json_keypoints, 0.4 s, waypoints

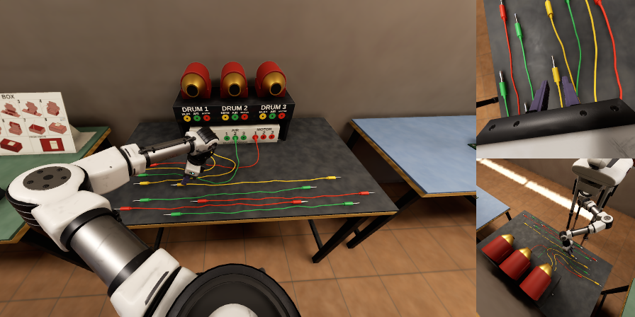R 704 182 845, -1 50 -87, 100 -1 -2, 27. Base. Head -4 44. Camera 252 -5 1382, 72 -5 -69, -6 -100 0
{"arm": {"points": [705.3, 122.2, 949.3, 680.9, 182.1, 845.6, 727.5, 181.7, 844.8]}, "base": [0.0, 0.0, 0.000], "head": [-0.063, 0.765]}

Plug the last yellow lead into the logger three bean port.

{"arm": {"points": [708.5, 140.6, 919.8, 684.1, 200.6, 816.1, 730.6, 200.2, 815.4]}, "base": [-0.1, 0.0, 0.000]}
